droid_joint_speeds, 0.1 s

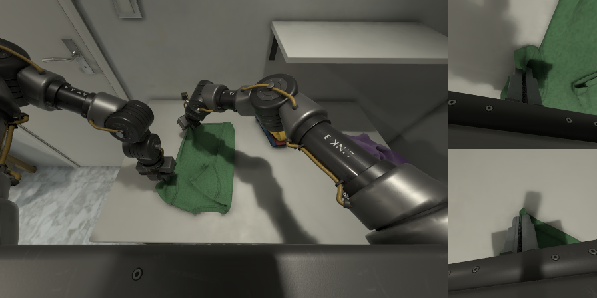R joints 86 -18 -118 47 -36 0 -62, 658 176 17, 40 40 -83, 70 -71 0, 3. L joints 100 29 -124 130 -61 -12 5, 384 220 14, 1 0 -100, 0 -100 0, 3. Torso joints 666. Base. Head 0 54. Camera 121 0 572, 58 0 -81, 0 -100 0

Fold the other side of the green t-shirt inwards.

[0.04, 0.04, 0.02, 0.09, -0.02, -0.03, 0.02, 1.00, 0.08, -0.07, 0.04, 0.03, -0.05, 0.12, 0.11, 0.99, 0.001, 0.000, 0.000, 0.00, 0.00, 0.00]
